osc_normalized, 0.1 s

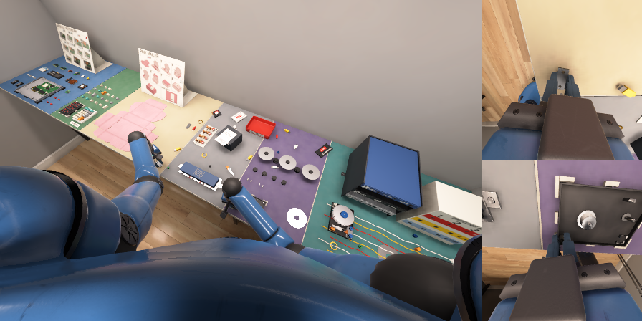R 326 76 26, 0 0 -100, -8 -100 0, 10. L 509 555 14, 1 0 -100, 85 -53 0, 19. Base. Camera 97 9 822, 52 7 -85, 14 -99 0

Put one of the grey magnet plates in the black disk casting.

[0.000, 0.001, 0.012, -0.013, -0.005, 0.013, 0.57, 0.000, 0.000, 0.000, 0.000, 0.000, 0.000, 0.78, 0.000, 0.000, 0.000]
